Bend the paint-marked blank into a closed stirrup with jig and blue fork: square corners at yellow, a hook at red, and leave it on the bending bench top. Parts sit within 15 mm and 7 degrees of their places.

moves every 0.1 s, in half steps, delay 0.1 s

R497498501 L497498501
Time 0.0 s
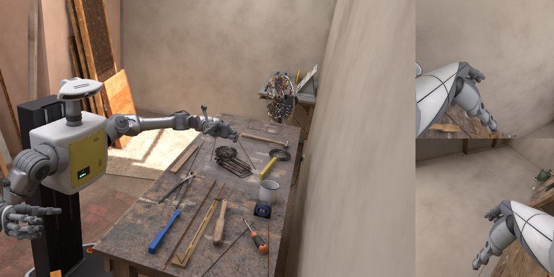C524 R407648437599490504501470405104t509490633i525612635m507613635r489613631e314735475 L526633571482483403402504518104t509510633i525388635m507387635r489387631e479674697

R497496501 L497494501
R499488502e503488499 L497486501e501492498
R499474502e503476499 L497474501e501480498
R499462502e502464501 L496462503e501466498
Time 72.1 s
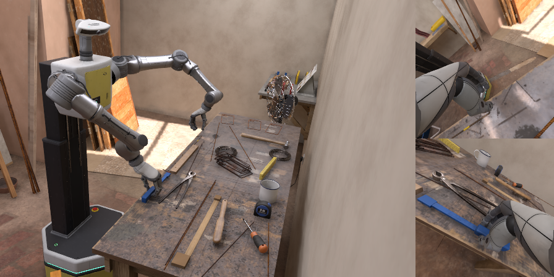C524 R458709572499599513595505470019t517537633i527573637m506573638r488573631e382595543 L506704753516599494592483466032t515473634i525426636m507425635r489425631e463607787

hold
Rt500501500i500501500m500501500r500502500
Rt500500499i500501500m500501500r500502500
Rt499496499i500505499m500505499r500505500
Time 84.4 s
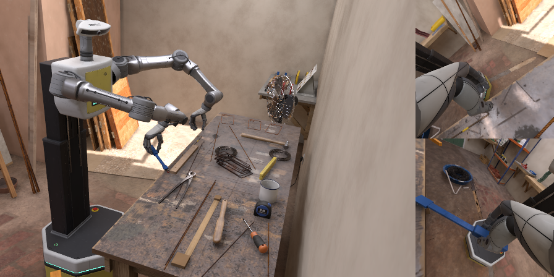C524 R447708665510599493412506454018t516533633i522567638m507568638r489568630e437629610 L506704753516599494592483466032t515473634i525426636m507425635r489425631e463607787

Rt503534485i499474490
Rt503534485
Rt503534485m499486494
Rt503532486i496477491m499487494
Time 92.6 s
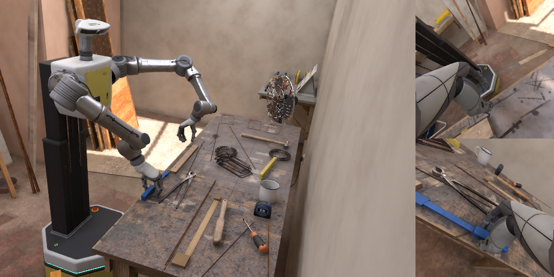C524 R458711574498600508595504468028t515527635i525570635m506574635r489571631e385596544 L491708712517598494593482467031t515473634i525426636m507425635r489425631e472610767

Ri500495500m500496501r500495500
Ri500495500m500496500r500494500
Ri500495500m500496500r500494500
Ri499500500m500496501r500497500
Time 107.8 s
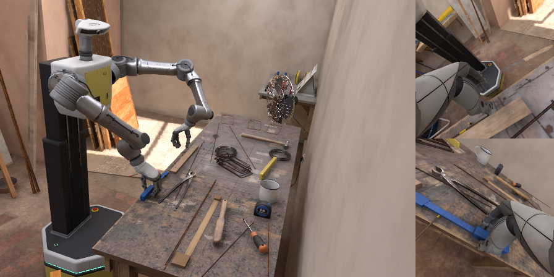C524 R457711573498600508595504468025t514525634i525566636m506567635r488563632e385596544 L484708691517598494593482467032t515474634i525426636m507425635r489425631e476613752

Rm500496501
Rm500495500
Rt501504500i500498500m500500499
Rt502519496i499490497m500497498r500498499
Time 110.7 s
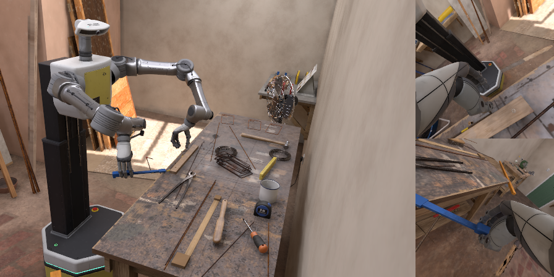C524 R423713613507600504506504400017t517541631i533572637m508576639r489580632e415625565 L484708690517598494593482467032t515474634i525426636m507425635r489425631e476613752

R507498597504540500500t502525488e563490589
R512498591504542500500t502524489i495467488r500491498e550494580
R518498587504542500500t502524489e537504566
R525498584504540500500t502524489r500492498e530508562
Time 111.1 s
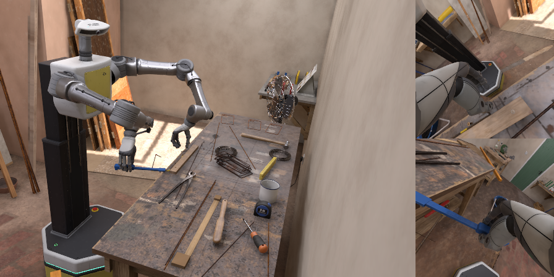C524 R423713628508600502478503402018t517542631i522575638m506577640r488580633e427624582 L484708691517598494593482467032t515474634i525426636m507425635r489425631e476613752

R527498581504536500500t502524489i504466488e527500556
R525496566505530498500t502524489e517500539
R522496548504520497500t502524489
R517498532504512497500t502523489
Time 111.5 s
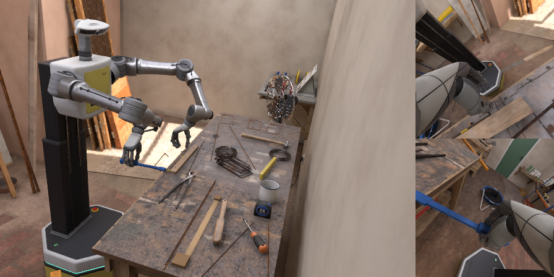C524 R426713640508600500456503410018t518543631i520576638m506577640r488581632e432625593 L484707690517598494593482467032t515474634i525426636m507425635r489425631e476613752

Rt502523489r500492498
Rt502523489
R512496520t502523489
R511496517504500497500t502523489r500492498
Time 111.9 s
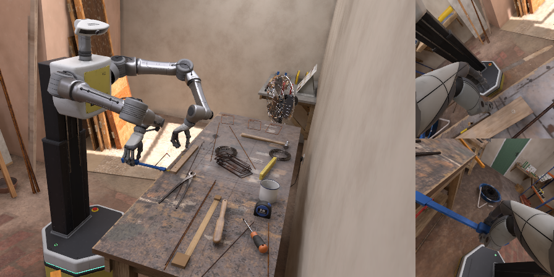C524 R427713642508600499452503412018t518543631i521576638m507578640r489581632e433626594 L484708690517598494593482467032t515474634i525426636m507425635r489425631e476613752

R508496511504494497500t502523489
R501494503504490497500t502523489
R496494491504484497500t502523489
R489494483501482498500t502524489
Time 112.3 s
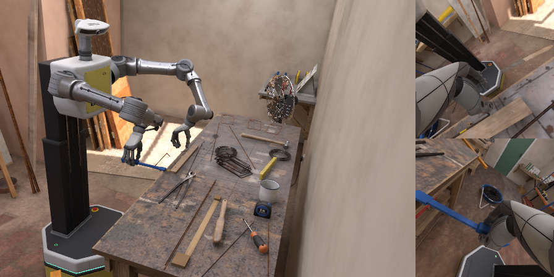C524 R427712641508600501457505410017t517541631i521574638m506576640r488579632e433625593 L484708691517598494593482467032t515474634i525426636m507425635r489425631e476613752

R486492479501484498500t503527487m500477491
R485492481500486500500t503529486i501472489m500482492r500496499
R489494487t503530486i501473490
Rt504531485m499483493r500497500
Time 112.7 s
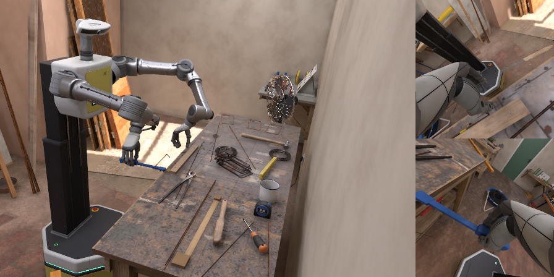C524 R425712637508600503467505406017t516536633i522570637m507571638r488573630e432622589 L485708691517598494593482467032t515474634i525426636m507425635r489425631e476613752

Rt504532484
Rt504532485i499475490r500497500
R497496501500498500500t504532485r500496499
Rt505532485
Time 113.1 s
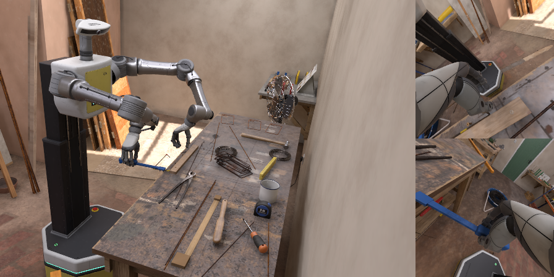C524 R424712637508600503467505406017t516536633i526569637m507570638r488572631e431622589 L484708691517598494593482467032t515474634i525426636m507425635r489425631e476613752

Rt504528488i496477491m499486494 Lt500503500i500496500m500496500r500497500
R498492499t504525490i495479493m499487495r500497500 Lt499505500i500494500m500494500r500494500
R498486499t505523491i496480493m499488495r500498500
R497482501t505522492i497481494
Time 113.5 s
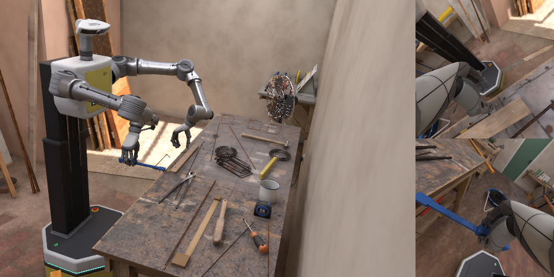C524 R424711637508600503467505406018t516535633i525569637m507570638r488572631e431622589 L484708691517598494593482467040t514477634i525421636m507421635r489420631e476613752

R496476498500498500500t505521492i498482494m500489496r501497499
R497468494500496500500t505521492
R494464474500486500500t506520493i498484495m499490497
R490462447498472499500t506520493r500498500
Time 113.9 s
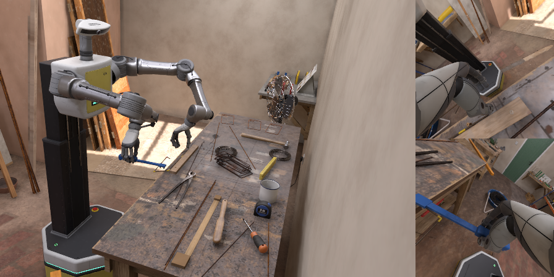C524 R424706636508600503469505405018t516534633i525568637m507569638r489571631e431618588 L484708691517598494593482467043t514479634i525420636m507419635r489419631e476613752

R491464416499458497500t506520493m499491497
R496468391500450500500t507520493 L492494498499500497500
R503474374500452500500t507520493r500497499 L480484491498502492500
R514478369500458500500t508520493e395422395 L463470484494502481500
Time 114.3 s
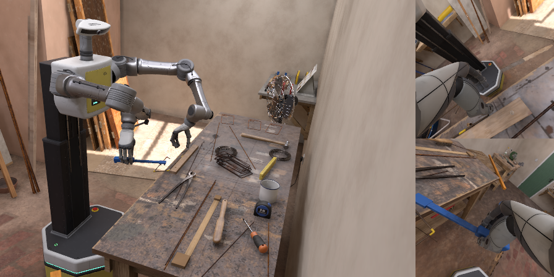C524 R424700618507600506499506400018t516534633i525568637m506569638r489571631e423606574 L484707691518598493592481467043t514479634i525420636m507419635r489419631e476613752

R523480367498464499500t508520493m500492497 L442460468490504472500
R527480367498466499500t508520493 L426458453484506466500
R527480367498466499500t508520493 L418470433480508469500
R527480367498466499500t508520493 L421490416479508475500
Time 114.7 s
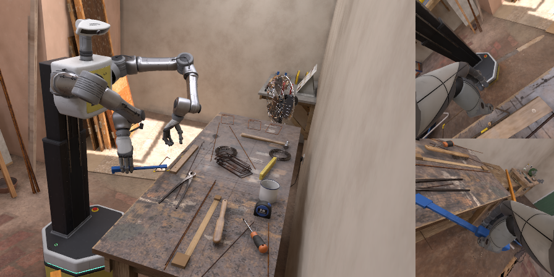C524 R429697591505600508525506403018t516534633i525568637m507569638r489571631e400592554 L473700683537592484585460466043t514479634i525420636m507419635r489419631e475604752

R530480366498468499500t508520493e375468450 L425510403480508482500
R531482367499468497500t508520493e384476462 L431522396482508488500
R531480367499468497500t508520493e398484474 L433524397482508488500
R529480368499468497500t508520493 L436522404482506488500
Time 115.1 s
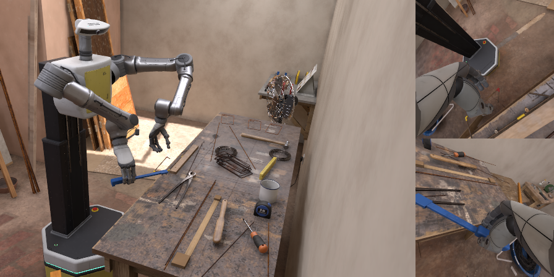C524 R435694564503600509547506412018t516534633i525567637m507569638r489571631e373585542 L459702662547583471577445468043t514479634i525420636m507419635r489419631e476602736

R528478374499468497500t508520493 L446518423484506491500
R527480378499470497500t508520493m500493497e444516486 L463512446488504493500
R525482400497476496500t508520493e465518490 L479506472493504496500
R519486428497482496500t508520493 L491502491
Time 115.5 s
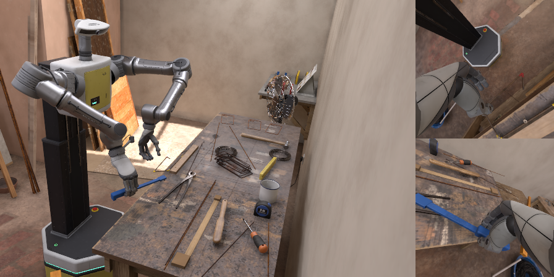C524 R441691539501600509565506425018t516534633i525567637m507569638r489571631e357585538 L450706647552577462572437472043t514479634i525420636m507419635r489419631e474605719

R510488460499490497500t508520493m500493498
R506492485t508520493
R501494498t508520493
Rt508520493
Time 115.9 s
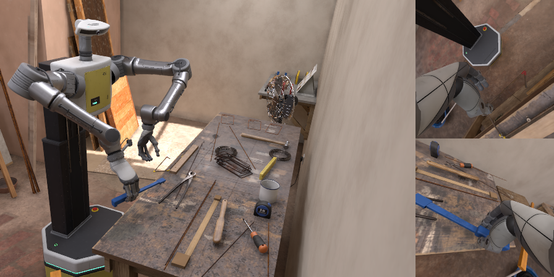C524 R443690531501600509570506429018t516534633i525567637m507569638r489571631e353586538 L449706646551576461572437471043t514479634i525420636m507419635r489419631e473605717

Rt508520493
Rt508520493
Rt508520493
R499496506t508520493
Rt508520493i497484494
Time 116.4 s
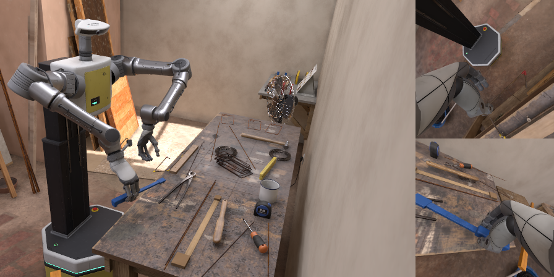C524 R443690531502600509570505429018t516534633i525567637m507569638r489571631e353586537 L449706646551576461572437471043t514479634i525420636m507419635r489419631e473605717

Rt508520493
Rt508520493
Rt508520493m499494498
Rt508520493i499484495 Lt501496500i500503500m500502500r500502500
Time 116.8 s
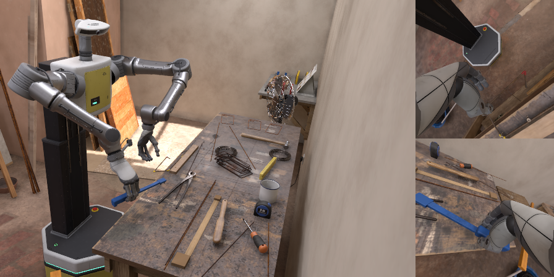C524 R443690531502600509570505429018t516534633i524568637m507569638r489571631e353586537 L449706646551576461572437471043t514479634i525420636m507419635r489419631e473605717

Rt508520493 L502502501t501493500i500506500m500505500r500504500
Rt508520493m500494498 L506510497i500506500r500504500
Rt508520493 L511520492t501496500i500505500m500505500r500504500e498516487
Rt508520493 L516526491m500501500r500505500
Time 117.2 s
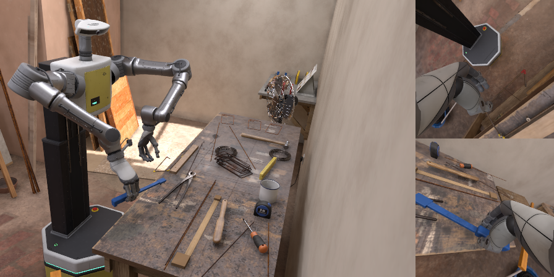C524 R443690531502600509570505429018t516534633i525568637m507569638r489571631e354586538 L450707645551576461572437471031t515472634i525426636m507424635r489423631e473606717

Rt508520493 L517528489t501491498i499506499m500503500
Rt508520493 L520530488t500499500i500501500m499500500r500501500
Rt508520493 L520530488498498499500m500502500r500501500
Rt508520493 L516528491
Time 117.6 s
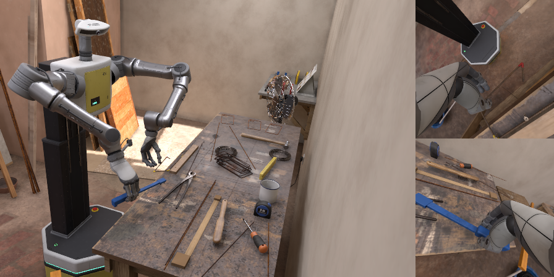C524 R443690531502600509570505429018t516534633i525568637m507569638r489571631e353586538 L455714642551577461572437471024t516468634i525429635m506426635r489427631e473611715

Rt508520493 L511520492
Rt508520493 L507512495t500501500
Rt508520493
Rt508520493
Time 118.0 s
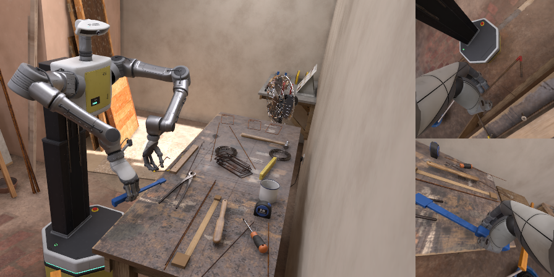C524 R443690531502600509570505429018t516534633i525568637m507569638r489571631e353586538 L457718640552576461572437472026t515471634i525428636m507428635r489428631e473615714

Rt508520493r500497499 L498498504
Rt508520493
Rt508520493 Lt500498500i500503500m500502500r500501500
Rt508520493 Lt501495500i500506500m500505500r500504500
Rt508520493 Lt501495500i500506500m500505500
Rt508520493 Lt501495500i500506500m500505500r500504500
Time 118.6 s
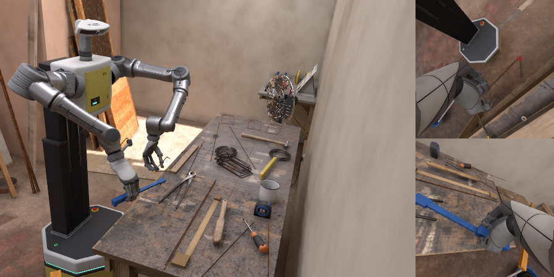C524 R443690531502600509570505429018t516534633i525568637m507569638r489570631e353586538 L457718640552576461572437472022t515469634i525431636m507430635r489429631e473615714

Rt508520493 Lt501496500i500506500m500505500r500504500
Rt508520493 Lt501496500i500506500m500505500r500504500
Rt508520493 Lt501496500i500506500m500505500r500504500
Rt508520493 Lt501496500i500507499m500505500r500504500
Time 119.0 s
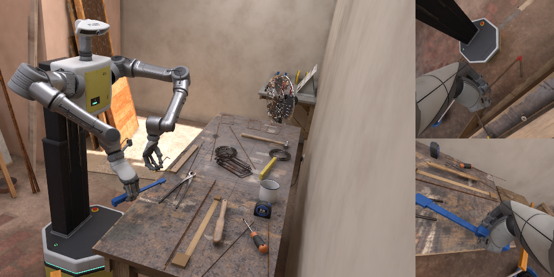C524 R443690531502600509570505429018t516534633i525568637m507569638r489570631e353586537 L457718640552576461572437472009t516463634i525439636m507436635r489434631e473615714

Rt508520493 Lt501496500m500505500r500504500
Rt508520493 Lt501496500m500505500r500504500
Rt508520493 Lt501496500m500504500r500504500
Rt508520493 L499496502t501496500r500504500
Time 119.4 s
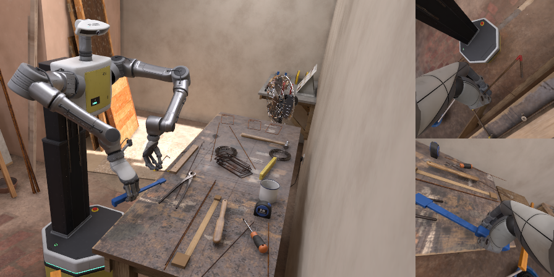C524 R443690531502600509570505429018t516534633i525568637m507569638r489570631e353586537 L457718640552576461572437472000t517458634i525445635m507443636r489439631e473615714

Rt508520493 L500490500t500495498i499503499m500502499r500504500
Rt508520493 L501480498t501487495i498507497m499504498
Rt508520493 L502470496t501488495
Rt508520493 L505458496t500497499i499503499m500501499
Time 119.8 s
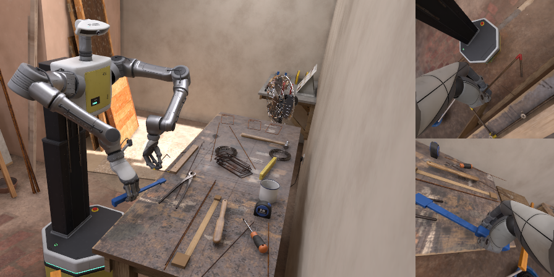C524 R443690531502600509570505429018t516534633i525568637m507569638r489570631e353586537 L457716640552576461572437472000t518455634i525445635m507446635r489444631e473614714

Rt508520493 L509450496
Rt508520493 L515448497t500498499i499502499
Rt508520493 L521452495m500501500
Rt508520493 L526456494
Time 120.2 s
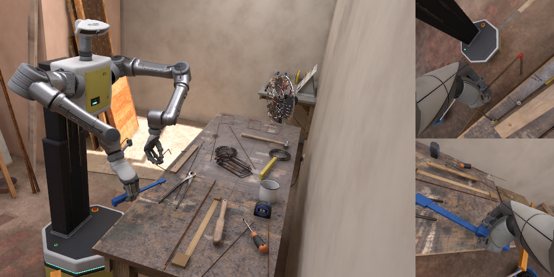C524 R443690531502600509570505429018t516534633i525568637m507569638r489570631e353586537 L459707639552576461572437472000t518456634i525445635m507446634r489444631e473609716

Rt508520493 L529460493
Rt508520493 L534464491
Rt508520493 L540468490
Rt508520493 L542474489500500500500
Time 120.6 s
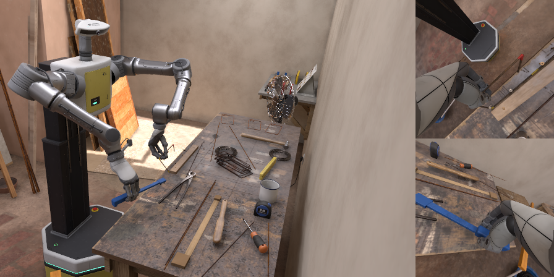C524 R443690531502600509570505429018t516534633i525568637m507569638r489570631e353586538 L466699637552576461572437472000t518456634i525445635m507446635r489444631e474605719

Rt508520493 L543478487
Rt508520493 L542486489
Rt508520493 L540492490
Rt508520493 L529496493
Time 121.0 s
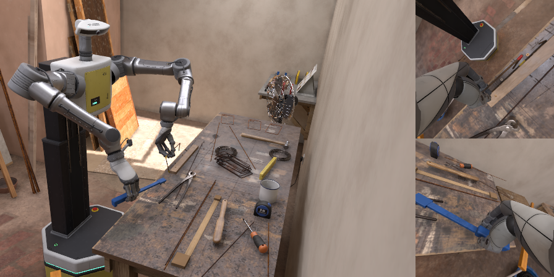C524 R443690531502600509570505429018t516534633i525568637m507569638r489570631e353586538 L475695634551577461572437472000t518456634i525445635m507446635r489444631e474605719

Rt508520493 L518496496
Rt508520493
Rt508520493
Rt508520493 L499498502
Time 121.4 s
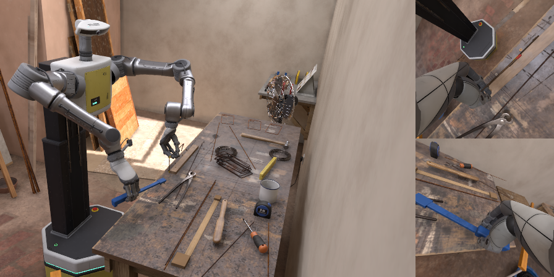C524 R443690531502600509570505429018t516534633i525568637m507569638r489570631e353586537 L479694632551577461572437472000t518456634i525445635m507446635r489444631e474607719

Rt508520493
Rt508520493
Rt508520493 L495498497
Rt508520493 L492498489
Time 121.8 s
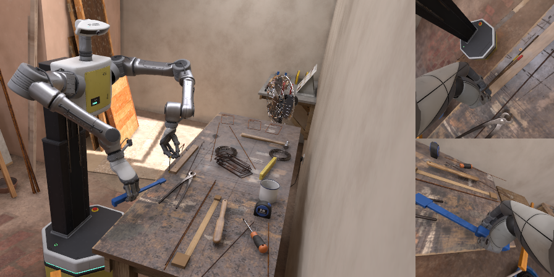C524 R443690531502600509570505429018t516534633i525568637m507569638r489570631e353586537 L480694632552576461572437472000t518456634i525445635m507446635r489444631e474607719

Rt508520493 L490498476
R498496504t508520493 L488498468
Rt508520493 L484498459
Rt508520493 L482496454
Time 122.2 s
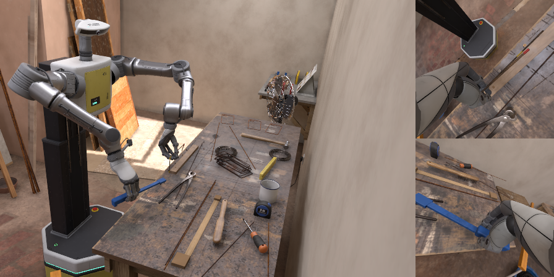C524 R443690531502600509570505429018t516534633i525568637m507569638r489570631e353586537 L478695627552576461572437472000t518456634i525445635m507446635r489444631e473607714

Rt508520493 L481496451i500503500
Rt508520493 L482498449
Rt508520493 L481498451
Rt508520493r500496499 L479498450i499504499r500504500
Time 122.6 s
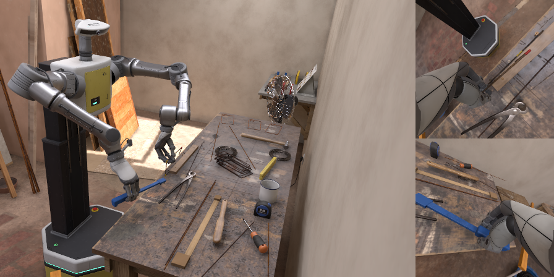C524 R443690531502600509570505429018t516534633i525568637m507569638r489570631e353586538 L475694617551577462572437472000t518456634i525445636m507446635r489444631e470609705

Rt508520493 L479496450r500503500
Rt508520493 L480496448i499503499r500499500
Rt508520493 L482496449
Rt508520493 L482498449i499503499r500502500
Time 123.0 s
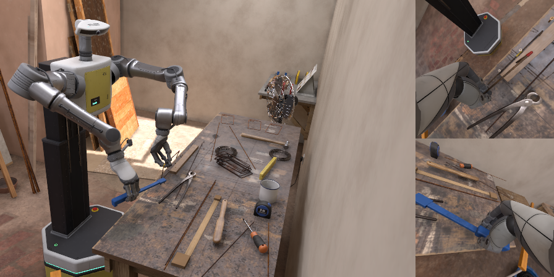C524 R443690531502600509570505429018t516534633i525568637m507569638r489570631e353586538 L471694606551577462572437472000t517456634i525446636m507446635r489447631e465611694

Rt508520493 L481496451t501492498i499505498m500501499
Rt508520493 L480496453t501485495i498509496m500503498
Rt508520493 L484496459t502478492i497512495m499505498
Rt508520493 L487498466t502480493i498510496
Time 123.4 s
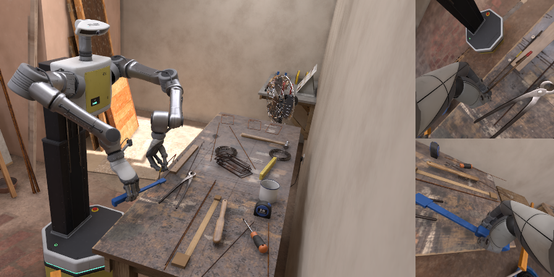C524 R443690531502600509570505429018t516534633i525568637m507569638r489570631e353586538 L468694595551577462572437472000t517456634i525447635m507447634r489448631e459614684

Rt508520493 L490498476t502481493m500503499
Rt508520493 L492498486t502480492m500503498
Rt508520493 L496496495t502479491i496511495m500504498
Rt508520493 Lt502479491
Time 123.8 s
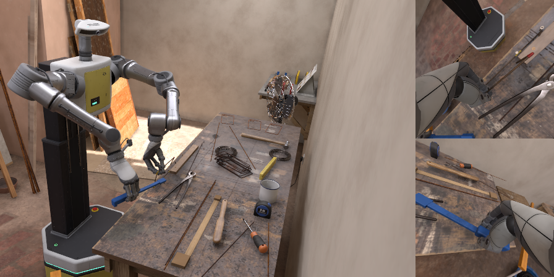C524 R443690531502600509570505429018t516534633i525568637m507569638r489570631e354586538 L466694589552577462572437472000t518455634i526448635m506448634r489448631e455616679

Rt508520493 Lt502479491
Rt508520493 Lt502479491i497512495r500503499
Rt508520493 Lt502480492
Rt508520493 Lt501488496i498507497m500501499r500498499
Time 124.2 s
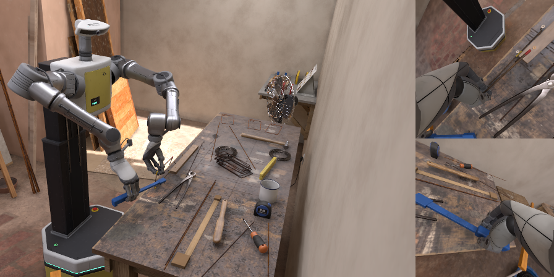C524 R443690531502600509570505429018t516534633i525568637m507569638r489570631e354586538 L466694589552576461572437472000t518454634i525446636m506448634r489449631e455616679

Rt508520493 Lt501492498m500501500r499500500
Rt508520493 Lt500497499i498502499m500499500r500496500
Rt508520493 L497498505t500493498i498504498r500498500
Rt508520493 Lt501492497i498505498m500501499
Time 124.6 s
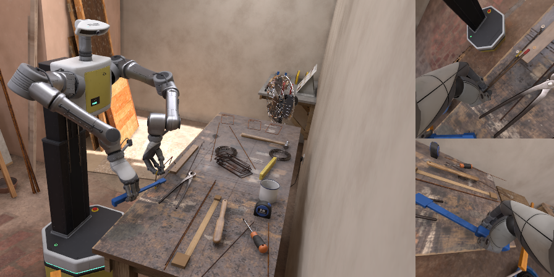C524 R443690531502600509570505429018t516534633i525568637m507569638r489570631e353586538 L466694589552576461572437472000t518454634i526445636m506447635r488448631e455616679

Rt508520493 Lt501488496i498508497m500502499
Rt508520493 L498496504t501486494i498510496m500503498r500501499
Rt508520493 Lt501484494i497511496m500504498
Rt508520493 Lt501484493i497511495
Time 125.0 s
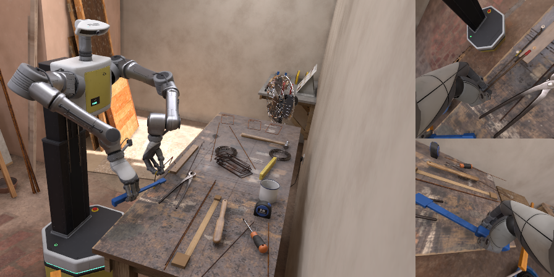C524 R443690531502600509570505429018t516534633i525568637m507569638r489570631e353586538 L466694589552576461572437472000t518453634i526444636m506447635r489446631e455616679

Rt508520493 Lt501487495i497510496m500503499
Rt508520493 Lt501497498i499504498m500501500r500499501
Rt508520493 Lt500501499i499502499m500499500r500498501
Rt508520493
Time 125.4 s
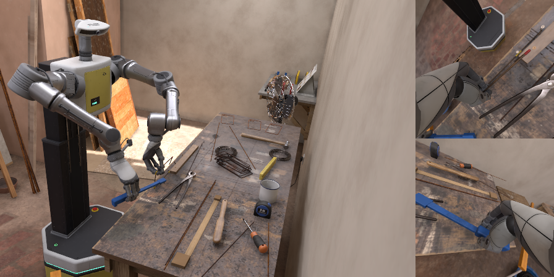C524 R443690531502600509570505429018t516534633i525568637m507569638r489570631e353586538 L466694589552576461572437472000t518453633i526444636m507447635r489445631e455616679

Rt508520493 Lr500501500
Rt508520493 Lm499500500r500501500
Rt508520493 Lm500501500
Rt508520493 L495498502
Rt508520493 L490498501
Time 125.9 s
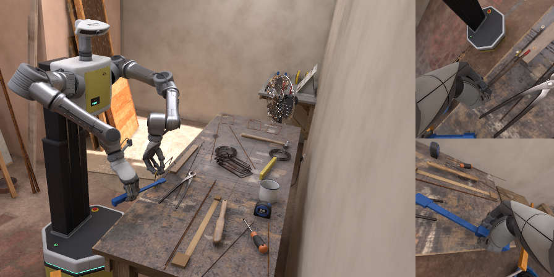C524 R443690531502600509570505429018t516534633i525568637m507569638r489570631e353586538 L466694589552576461572437472000t518455633i526444636m506446634r489445632e455616679

Rt508520493 L478500502
Rt508520493 L468500505
Rt508520493 L458504511
Rt508520493 L454508518t500497500
